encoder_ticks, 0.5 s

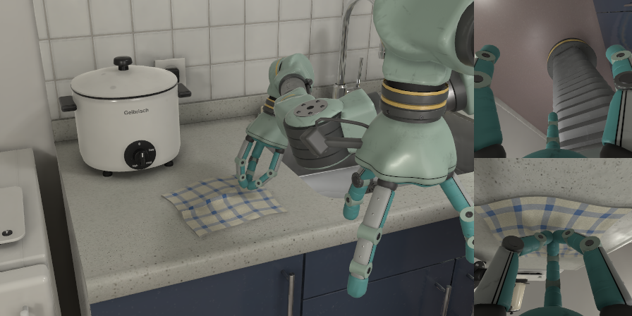R joints 71 11 93 103 78 139 -52, 393 -565 883, 43 7 -90, 31 93 22, 0, tips 0 -8 146, 7 3 146, -6 4 146. L joints 107 10 -91 95 -109 110 -41, 452 -22 1075, 0 0 -100, 0 -100 0, 142, tips 0 82 147, 71 -41 147, -71 -41 147. Torso joints 377. Camera 784 371 1398, -33 -85 -41, -93 37 0
2857,2172,3108,3225,2930,3627,1461,0,0,-8,146,7,3,146,-6,4,146,3261,2167,1007,3127,806,3297,1579,142,0,82,147,71,-41,147,-71,-41,147,377

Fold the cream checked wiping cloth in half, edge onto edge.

2833,2128,2944,3083,2922,3587,1713,46,0,-31,146,27,15,147,-27,16,147,3261,2167,1007,3127,806,3297,1580,142,0,82,147,71,-41,147,-71,-41,147,377
